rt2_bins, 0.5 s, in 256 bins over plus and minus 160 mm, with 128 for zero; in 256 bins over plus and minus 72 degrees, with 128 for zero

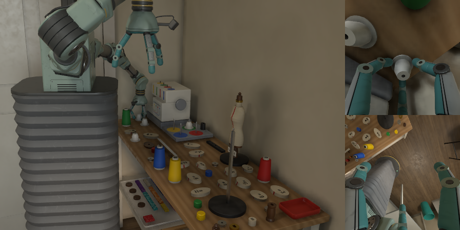R 278 -418 533, 0 0 -100, -71 -71 0, 142, tips 0 -82 147, 71 41 147, -71 41 147. L 324 704 19, -3 7 -100, -100 0 3, 49, tips 0 33 147, 28 -17 147, -28 -16 147. Base. Camera 220 -1448 696, 14 95 -29, 99 -14 3

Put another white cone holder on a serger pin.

0 128 128 128 128 128 128 0 128 128 128 128 128 128 128 128 128 128 128 128 128 128 128 191 128 121 128 123 132 128 133 131 128 128 128 128
